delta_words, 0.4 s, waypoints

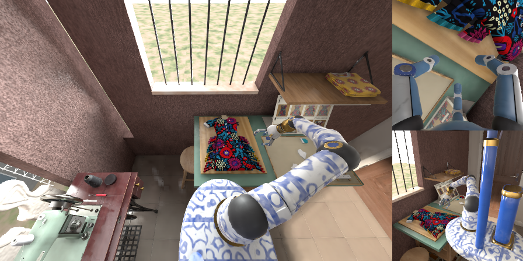R 455 748 532, -33 91 25, -12 -30 95, 78, tips 0 -48 147, 40 23 147, -40 24 147. Base. Head 0 52. Camera 829, 0 78 62, 100 0 0

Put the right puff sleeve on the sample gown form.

R right 0 tipaway 0 open 1t500500500i500500500m500500500 B502475500 E501500
